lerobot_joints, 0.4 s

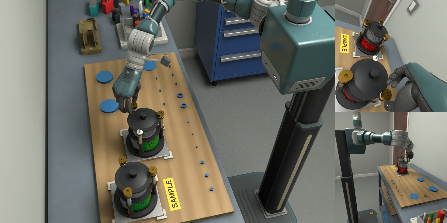R joints 91 48 -99 105 80 -45 11, 554 -68 181, 1 -1 -100, 65 76 0, 32, tips 9 21 125, 23 68 126, 6 68 125, -10 40 66, -21 39 60. Torso joints 787. Base. Camera 626 814 1088, -15 -67 -73, -97 22 0
{"j1.pos": 90.6, "j2.pos": 48.4, "j3.pos": -99.2, "j4.pos": 105.2, "j5.pos": 80.3, "j6.pos": -45.0, "j7.pos": 10.9, "grip.pos": 33, "thumb_x.pos": 8.9, "thumb_y.pos": 21.3, "thumb_z.pos": 124.7, "index_x.pos": 23.4, "index_y.pos": 68.1, "index_z.pos": 125.6, "middle_x.pos": 6.3, "middle_y.pos": 68.2, "middle_z.pos": 125.4, "ring_x.pos": -9.8, "ring_y.pos": 40.0, "ring_z.pos": 66.2, "little_x.pos": -21.0, "little_y.pos": 39.0, "little_z.pos": 59.5, "t1.pos": 786.7, "forward.pos": 0.0, "left.pos": 0.0, "turn_left.pos": 0.0}

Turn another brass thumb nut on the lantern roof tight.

{"j1.pos": 90.9, "j2.pos": 51.9, "j3.pos": -100.1, "j4.pos": 111.1, "j5.pos": 77.6, "j6.pos": -44.8, "j7.pos": 14.4, "grip.pos": 28, "thumb_x.pos": 15.3, "thumb_y.pos": 26.0, "thumb_z.pos": 124.8, "index_x.pos": 23.3, "index_y.pos": 67.9, "index_z.pos": 125.6, "middle_x.pos": 6.4, "middle_y.pos": 67.8, "middle_z.pos": 125.1, "ring_x.pos": -9.9, "ring_y.pos": 40.0, "ring_z.pos": 65.6, "little_x.pos": -20.7, "little_y.pos": 39.0, "little_z.pos": 59.6, "t1.pos": 787.5, "forward.pos": -0.1, "left.pos": 0.0, "turn_left.pos": 0.1}
